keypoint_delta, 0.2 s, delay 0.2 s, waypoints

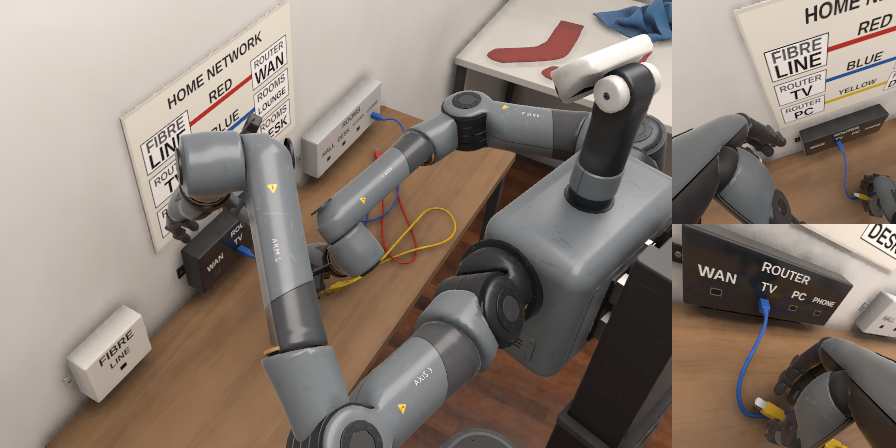R -52 1046 866, -18 98 -8, -38 1 92, 25, tips 17 26 124, 25 68 125, 6 68 124, -13 40 67. L -158 730 729, 37 91 20, 86 -26 -44, 96, tips 17 13 122, 29 -106 123, 6 -107 125, -18 -107 121. Base. Camera 1077, 0 71 71, 100 0 0

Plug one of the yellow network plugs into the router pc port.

R500509500502500496497500504t500500500i500500500m500500500r500500499 L500500499500499503499499502 B500500500
